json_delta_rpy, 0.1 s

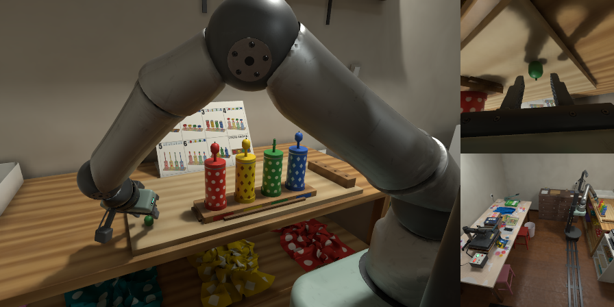R 462 401 56, 56 -36 -75, 54 84 0, 40. Base. Camera -148 447 419, 86 -40 -33, -42 -91 1

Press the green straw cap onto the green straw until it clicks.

{"arm": {"position": {"x": 0.0, "y": 0.4, "z": 5.6}, "rotation": {"roll": 2.1, "pitch": 3.7, "yaw": 3.3}}}
